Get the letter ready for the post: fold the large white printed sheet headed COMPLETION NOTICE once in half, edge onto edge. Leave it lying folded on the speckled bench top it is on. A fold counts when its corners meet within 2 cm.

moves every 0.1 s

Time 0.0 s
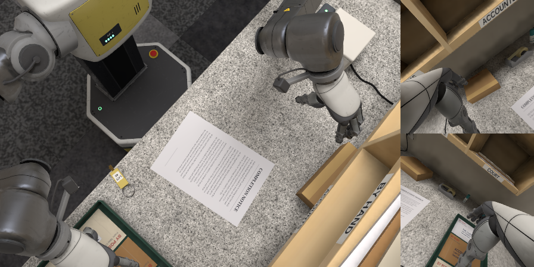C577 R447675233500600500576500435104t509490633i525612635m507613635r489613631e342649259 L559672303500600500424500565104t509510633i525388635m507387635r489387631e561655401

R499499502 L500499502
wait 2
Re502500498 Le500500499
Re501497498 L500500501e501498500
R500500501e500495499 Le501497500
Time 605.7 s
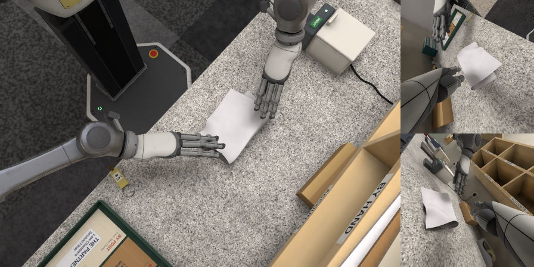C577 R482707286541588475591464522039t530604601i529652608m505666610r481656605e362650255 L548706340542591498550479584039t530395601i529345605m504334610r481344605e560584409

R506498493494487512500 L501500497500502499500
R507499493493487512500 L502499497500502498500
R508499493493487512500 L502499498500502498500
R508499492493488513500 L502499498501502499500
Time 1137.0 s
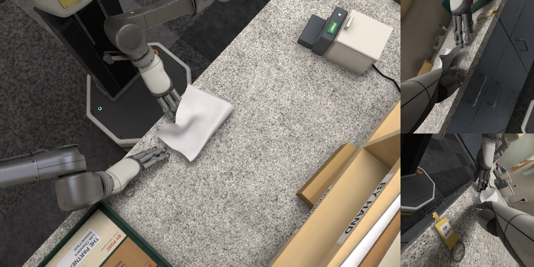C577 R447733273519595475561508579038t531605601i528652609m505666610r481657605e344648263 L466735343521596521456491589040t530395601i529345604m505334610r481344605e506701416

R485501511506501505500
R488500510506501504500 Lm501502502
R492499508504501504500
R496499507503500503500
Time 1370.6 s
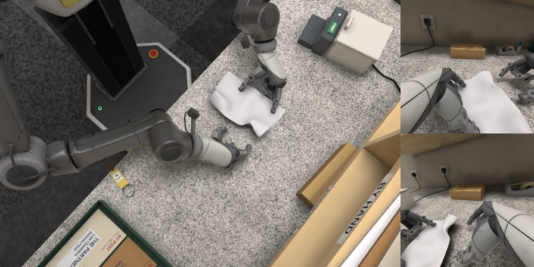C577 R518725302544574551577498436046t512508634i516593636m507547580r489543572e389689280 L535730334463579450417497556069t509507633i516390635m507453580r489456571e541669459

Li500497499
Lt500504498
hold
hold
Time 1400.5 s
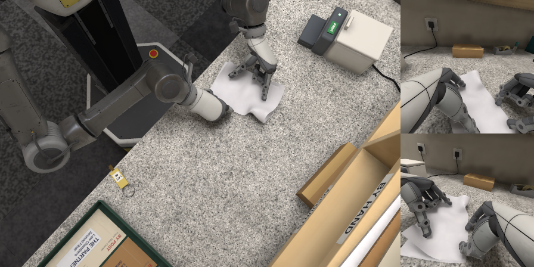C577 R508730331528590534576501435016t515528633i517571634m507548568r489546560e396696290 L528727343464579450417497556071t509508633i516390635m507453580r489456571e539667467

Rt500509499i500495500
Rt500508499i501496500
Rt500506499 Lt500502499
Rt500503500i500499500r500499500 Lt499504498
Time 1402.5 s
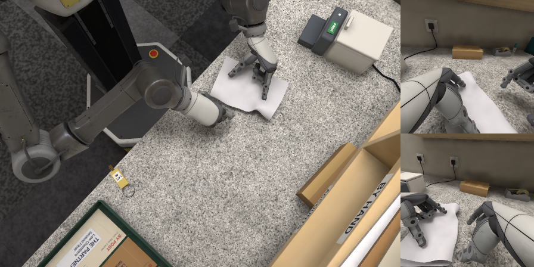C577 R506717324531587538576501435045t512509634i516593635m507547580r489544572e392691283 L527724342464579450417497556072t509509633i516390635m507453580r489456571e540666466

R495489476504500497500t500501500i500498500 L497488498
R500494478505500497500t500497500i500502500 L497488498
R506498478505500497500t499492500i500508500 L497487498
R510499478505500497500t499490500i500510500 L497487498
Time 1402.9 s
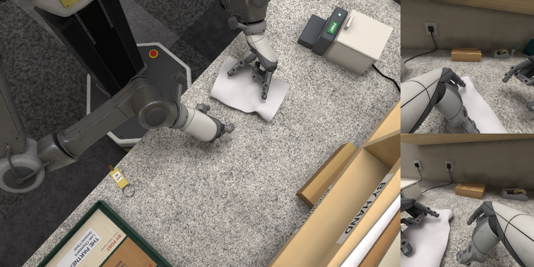C577 R506714314535583544576503435048t511507634i516595635m507547580r489544572e387687278 L526719341464579450417497556072t509509633i516390635m507453580r489456571e542664466

R507499486t498490500i500510500 L498487498e507491495
Rt498490500i500510500 L497487498
L497486499
L497486499
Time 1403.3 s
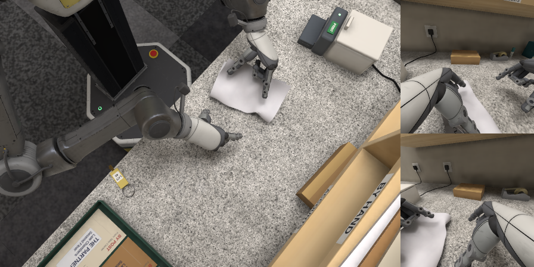C577 R508714311536581546576503435067t509494634i516608635m507547580r489544572e387686276 L526714340464579450417497556072t509509633i516390635m507453580r489456571e544661465

L497485498
R499500500 L498486498
L498485498
L498485499
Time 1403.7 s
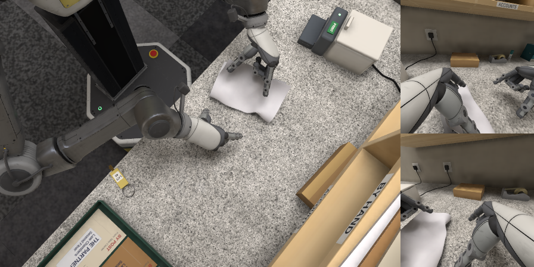C577 R508714311536581546576503435068t509494634i516608635m507547580r489544572e387686276 L525708340464579450417497556072t509509633i516390635m507453580r489456571e546659464

L498484500
L500484502e508487499
L502482507
L505482511
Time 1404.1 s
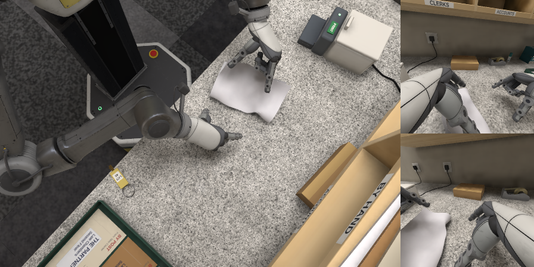C577 R508714311536581546576503435068t509494634i516608635m507547580r489544572e387686276 L526701341464579450417497556072t509509633i516390635m507453580r489456571e549654464

L507485515
L507490517501500500500
L507495520502500499500
L506498522502500498500
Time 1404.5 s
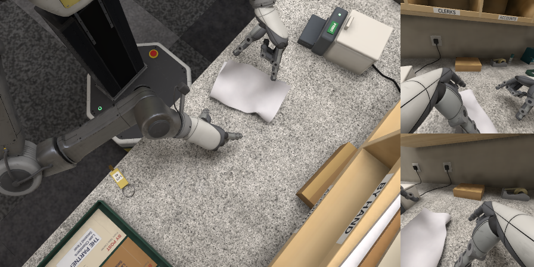C577 R508714311536581546576503435068t509494634i516608635m507547580r489544572e387686276 L529697348464580451417497556072t509509633i516390635m507453580r489456571e549646471

L505500526502500498500
L505501530502500498500e494478525
L505502534502500498500
L504502533502500499500
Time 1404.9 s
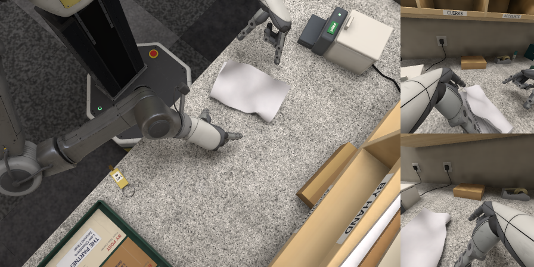C577 R508714311536581546576503435068t509494634i516608635m507547580r489544572e387686276 L532697360467582453417498555072t509509633i516390635m507453580r489456571e546637482

L501502521502501499500
hold
hold
hold
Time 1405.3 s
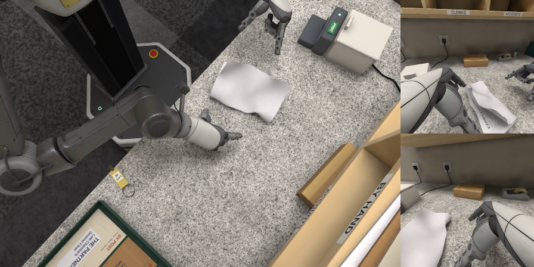C577 R508714311536581546576503435068t509494634i516608635m507547580r489544572e387686276 L532698365467583455417498556072t509509633i516390635m507453580r489456571e544634486

R510505499502496498500t500498499i500502499e508494494 L508507507497496502500t500497500i500501500
R520510499503492497500t499496499i500504499 L516516514495492503500t501493500i500505500
R523512499504490497500 L519521517494491503500t501491500i500507500
R522512500504489498500 L517521514493491503500t501491500i500506499
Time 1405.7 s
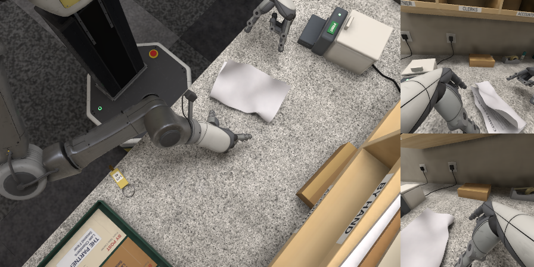C577 R515718311533578552582503443074t509490633i516612634m507547580r489544572e392683273 L538704369469579448413498549061t510502634i516397637m507453580r489456571e539637491

R518511502504490498500 L514520510493491503500i500505498
R513511504504491497500 L510519506494491503500t501494500i500506499
R509510506504495497500 L507519501494493503500t501492500i500508500
R506509507503498498500 L505519498494495503500t502490500i500509500e485528500
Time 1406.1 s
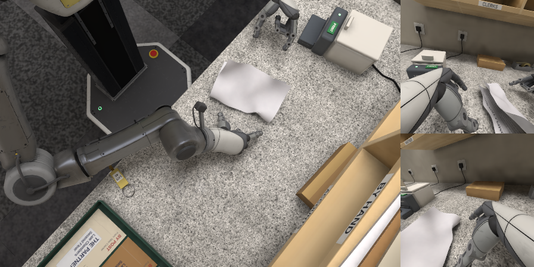C577 R522723313529574561589504454074t509490633i516612634m507547580r489544572e398681271 L543712372472572437408497539048t511493634i516406635m507453580r489456571e530648496

R505509509503500498500 L504518496495497502500t502490500e487526498
R504510509503500499500 L503518495495499502500t501496500i500505500e487526496
R503509509503500499500 L503517493495500502500t500497500i500504500e487527495
R501508508502500499500 L502517491495500502500t500501500i500502500
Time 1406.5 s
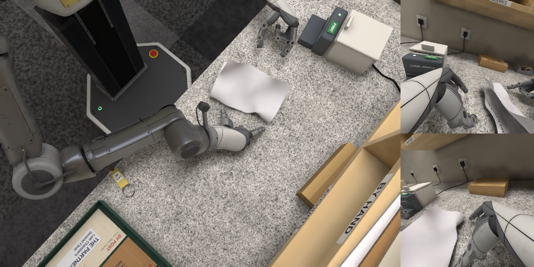C577 R524727317530571564589504454074t509490633i516612634m507547580r489544572e400684274 L546720370470566431407497537035t513485634i516414635m507453580r489456571e524658495

R500504505 L500517488495500502500t500498500i500503500m500500498r500500498
R499501501 L498515487496500501500t500500501i500501500m499500500r501500500
L498509492t500501500i500501500r500500501
L498502497499499500500t500498500i500503500m500500499r500500499
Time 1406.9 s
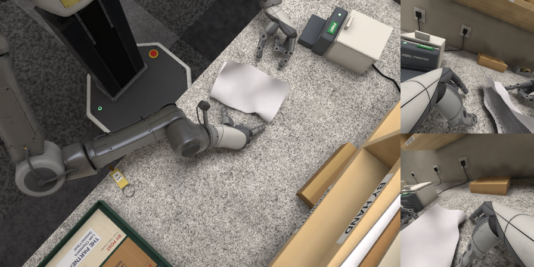C577 R524728318530570565589504454074t509490633i516612634m507547580r489544572e400685276 L546726365469562428407497537034t513485634i516416635m506453580r490457571e519669491

Lt500500499i500499500m501500500r499500500
L498499500500500500500t500499500i500501500
L499499500t500499500i500498500m500500501r500500501
R499499501501500499500 L499500499t500501500i500497500
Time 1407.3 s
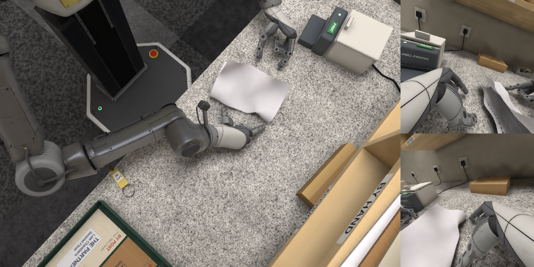C577 R524728318530570565589504454074t509490633i516612634m507547580r489544572e400685276 L546726365469562428407497537033t513484634i516417635m507453580r489457571e519669491

R499501502504500498500 L495503496t499505500i500493500
R500502503506500497500 L491507491t499508500i500491500
R500501502505500497500 L489508489t499507500i500492500
L489507489i500496500
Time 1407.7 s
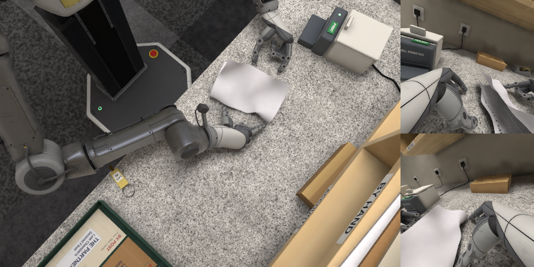C577 R525729319532565569589504455074t509490633i516612634m507547580r489544572e400686277 L543729362469561427407497537045t512491634i516407635m507453580r489456571e517673489

L490504489
L490501488t500501500
L492499487
L493499487
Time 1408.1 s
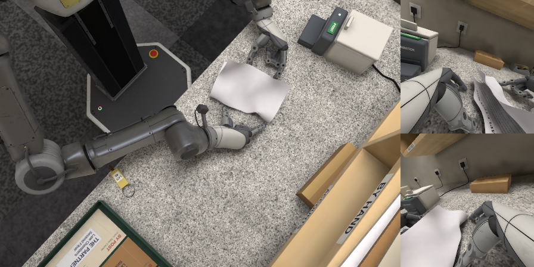C577 R525729319532565569589504455074t509490633i516612634m507547580r489544572e399686277 L540730357469562427407497537047t512493634i516406635m507453580r489456571e517676485

L493499487e509502488
L493499487e509502488
L494499488e506503488
L493498488e505504489
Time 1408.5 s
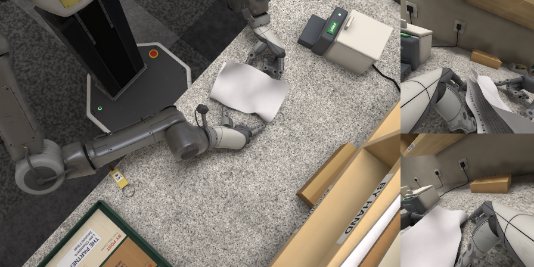C577 R525729319532565569589504455074t509490633i516612634m507547580r489544572e399686277 L538730352469562427407497537047t512493634i516406635m507453580r489456571e520678481

L494497490e506502490
L495495492501500500500e507500492
L496490495502500499500e512494494
L497485497503500499500e516489495
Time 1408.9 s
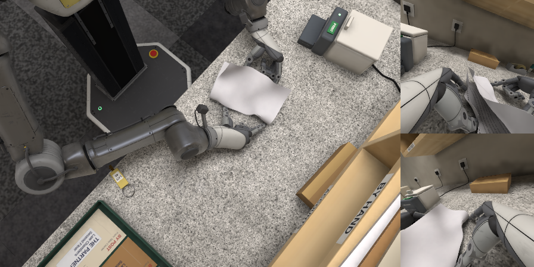C577 R525729319532565569589504455074t509490633i516612634m507547580r489544572e399686277 L536728347469563428407497537047t512493634i516406635m507453580r489456571e523677478

L497483496503500499500e518487494
L497483495503500498500
L496484493503500498500
L495484492503501499500
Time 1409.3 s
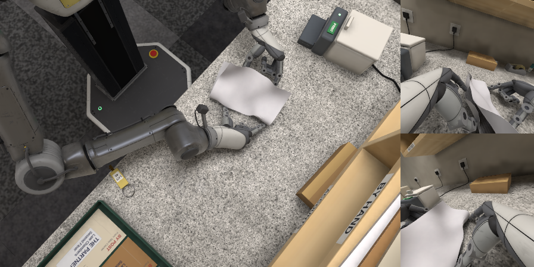C577 R525729319532565569589504455074t509490633i516612634m507547580r489544572e399686277 L535722346471566431407497536047t512493634i516406635m507453580r489456571e529673476

L495484491503501499500
L495486491503500499500
L496491494502500499500
hold
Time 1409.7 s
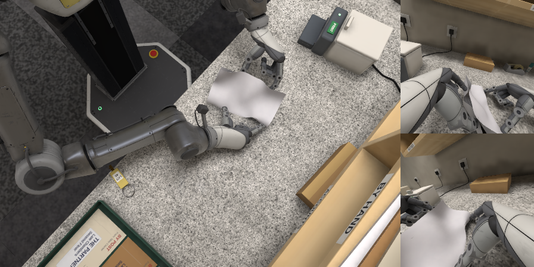C577 R525729319532565569589504455074t509490633i516612634m507547580r489544572e399686277 L533716342471569434407497537047t512493634i516406635m507453580r489456571e534670471

hold
hold
hold
hold
R499499499501500500500 L497495495
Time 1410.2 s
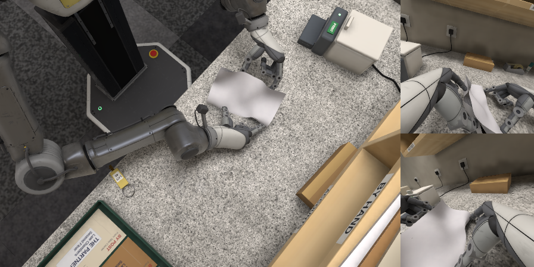C577 R525729319532565569589504455074t509490633i516612634m507547580r489544572e399686277 L533716342471569434407497537047t512493634i516406635m507453580r489456571e534670471

R498500499502500499500 L494490490501500499500
R498500499502500499500 L493488488
R498500499502500499500 L493489487502500499500e510499483
R498499499502500499500 L492490487e510499481
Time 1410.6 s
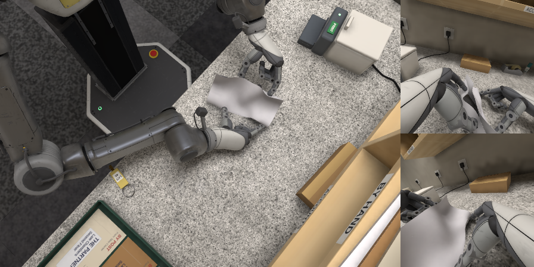C577 R524729319533562571589504455074t509490633i516612634m507547580r489544572e399686277 L531712337472571435407497537047t512493634i516406635m507453580r489456571e537671466

R498500498502500499500 L492491486
R498500499502500499500 L492492486501500500500
R498500499502500499500 L492493486
R498500499503500499500 L492495486
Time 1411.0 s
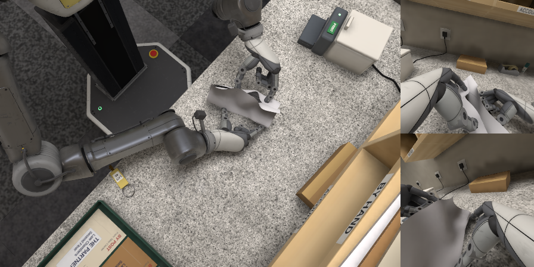C577 R524729318534559573589505455074t509490633i516612634m507547580r489544572e398685276 L528709331472572436407497537047t512493634i516406635m507453580r489456571e539672459

R499500499 L493496486
R499500500501500499500 L495497491
hold
hold
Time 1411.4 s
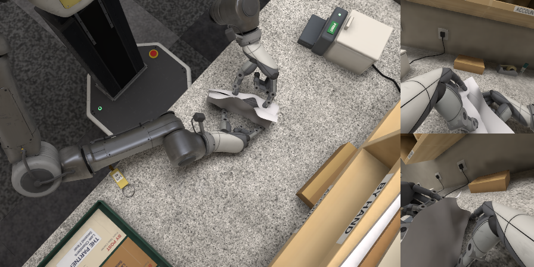C577 R524729318534558574589504455074t509490633i516612634m507547580r489544572e398685276 L527709328472572436407497537047t512493634i516406635m507453580r489456571e539674454

hold
hold
R499499500
R498499498
R495498492
